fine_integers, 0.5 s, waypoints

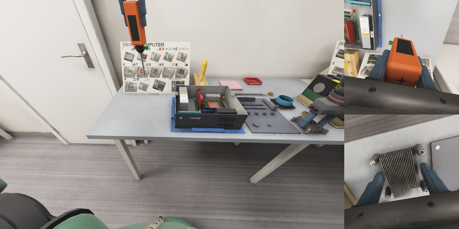R 577 -543 27, 0 0 -100, -12 99 0, 66. L 581 192 373, 0 -1 -100, 1 100 -1, 42. Base. Camera 141 10 394, 74 11 -66, 15 -99 0
57684,-54267,2699,1924,-31334,-8,6645,58079,19219,37340,114,31379,-82,4179,0,0,0

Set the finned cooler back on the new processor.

57760,-54360,2946,1787,-31332,-22,4246,58086,19222,37434,114,31377,-104,3154,-2,-2,-2
